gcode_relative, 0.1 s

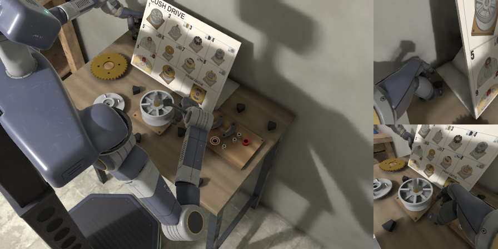R 410 -78 89, -24 42 -87, 87 49 0, 22, tips 15 21 124, 15 72 125, 7 44 74, -10 40 66, -21 39 60. L 615 344 51, -8 -53 -84, -99 16 0, 21, tips 15 -22 125, 15 -72 125, 6 -44 74, -10 -40 66, -22 -39 60. Base. Camera -115 -685 1226, 39 40 -83, 72 -69 0

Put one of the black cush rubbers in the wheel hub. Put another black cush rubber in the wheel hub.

T1 G91 G1 X0.5 Y-6.4 Z-10.3 A0.6 B0.1 C1.4 S22.3
T2 G91 G1 X0.0 Y0.0 Z0.0 A0.0 B0.0 C0.0 S21.0
